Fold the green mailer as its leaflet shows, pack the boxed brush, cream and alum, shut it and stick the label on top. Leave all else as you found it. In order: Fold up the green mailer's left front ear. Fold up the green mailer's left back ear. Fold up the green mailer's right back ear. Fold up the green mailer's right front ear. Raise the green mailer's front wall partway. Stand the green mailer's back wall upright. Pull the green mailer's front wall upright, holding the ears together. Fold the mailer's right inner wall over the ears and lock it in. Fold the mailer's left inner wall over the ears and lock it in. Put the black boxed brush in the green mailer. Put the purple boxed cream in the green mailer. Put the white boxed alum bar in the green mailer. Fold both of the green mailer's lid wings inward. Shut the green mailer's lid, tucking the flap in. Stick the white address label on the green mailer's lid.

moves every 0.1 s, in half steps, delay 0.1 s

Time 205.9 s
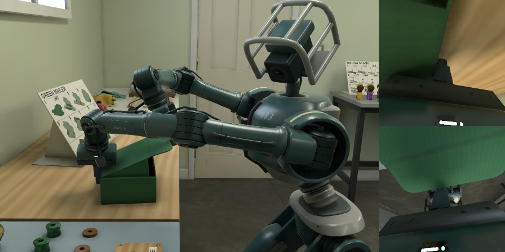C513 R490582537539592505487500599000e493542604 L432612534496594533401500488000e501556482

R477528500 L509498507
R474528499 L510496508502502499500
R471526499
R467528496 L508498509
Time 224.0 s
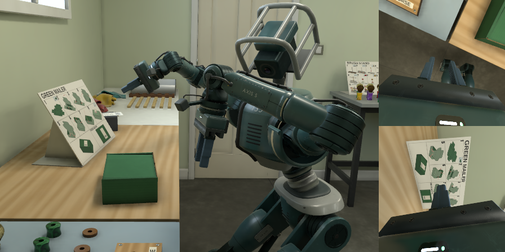C513 R439553614414552503448415489000e510546682 L509578482483598496478500598036e573544438

R524500399500502500500
R524500399499502498500
R524504399499502498500
R526506400500502500500e464462405
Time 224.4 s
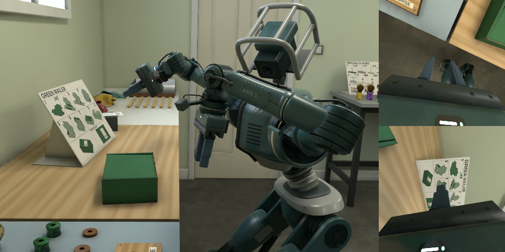C513 R444553592415552505448415490000e498536665 L509578482483598496478500598036e573544438

R528516404500502500500e470468404
R530530407500502500500e473482404
R532546413500502500500e476496405
R533556419500502500500e479504407
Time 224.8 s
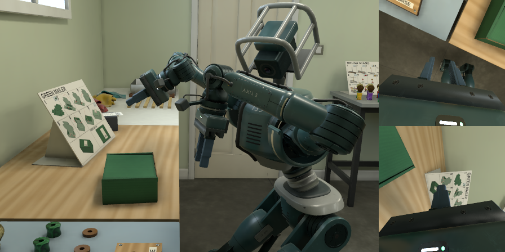C513 R450558570415552507448415491000e491530643 L509578482483598496478500598036e573544438

R537558422500502500500e490496406
R537558422500502500500e501490404
R535558423500502500500e504500402
R533556427499502498500e513496408
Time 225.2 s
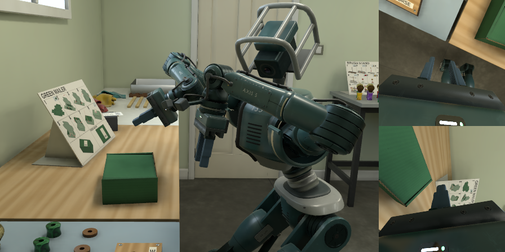C513 R457571552415551509448415492000e488529622 L509578482483598496478500598036e573544438

R520534455e514492445
Re507494484
hold
hold
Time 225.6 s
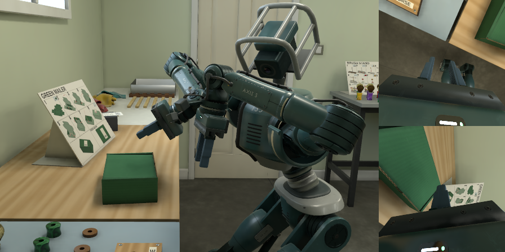C513 R461577544415552509447415493000e490528609 L509578482483598496478500598036e573544438

hold
hold
hold
R475498536500498500536
R450496572
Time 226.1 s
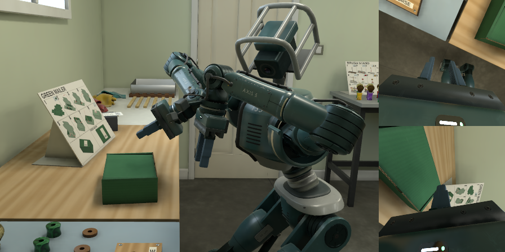C513 R460577545415552509447415492000e490528609 L509578482483598496478500598036e573544438

R440496587500498500500
R441496584e499504599
R444496585501496502500e506506599
R447494586e512510598
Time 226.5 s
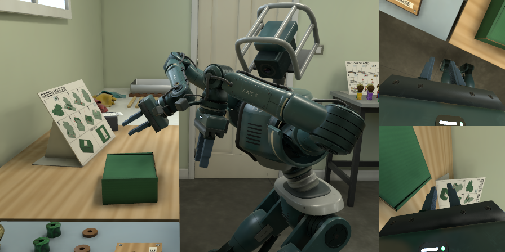C513 R447576564415552507447415491031e488529629 L509578482483598496478500598036e573544438

R454496591500498500500e518516596
R462498593500498500500e526520601
R470498597500498500500e533524602
R475498599500498500500e540528602
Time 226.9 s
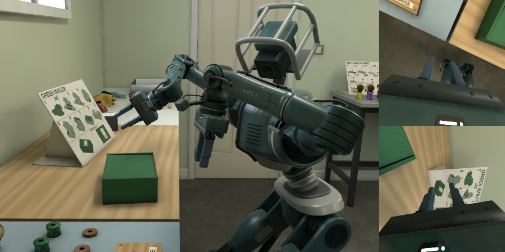C513 R438576585415552505448415490036e493532652 L509578482483598496478500598036e573544438

R475500599500498500500e547532598
R475500599500498500500e553534587
R477498598500498500500
R480500598500498500500
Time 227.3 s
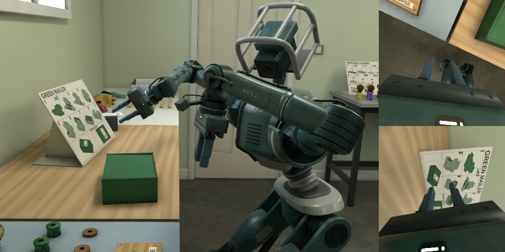C513 R433576607415552503448415489036e503540673 L509578482483598496478500598036e573544438

R484502601501496502500
R486506602
R491508601500498500500
R494508602500498500500
